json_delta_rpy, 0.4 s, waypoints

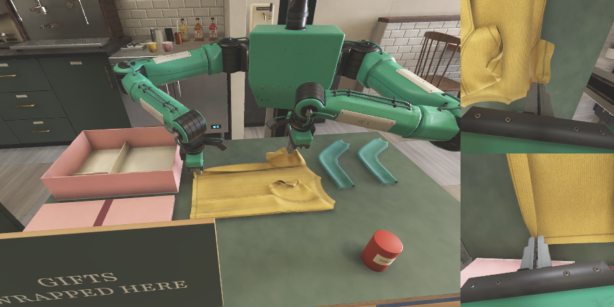R 498 -273 43, -24 -7 -97, 93 28 -25, 4. L 408 26 108, -29 -8 -95, -92 -27 30, 2. Base. Camera 1023 -37 541, -77 -18 -61, -22 98 -2

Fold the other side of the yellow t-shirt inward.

{"right": {"position": {"x": 10.4, "y": 3.1, "z": 0.5}, "rotation": {"roll": -1.1, "pitch": 2.6, "yaw": 0.0}, "grip": 0.01}, "left": {"position": {"x": 38.5, "y": 11.7, "z": -1.3}, "rotation": {"roll": -0.9, "pitch": 3.8, "yaw": -0.1}, "grip": 0.00}}
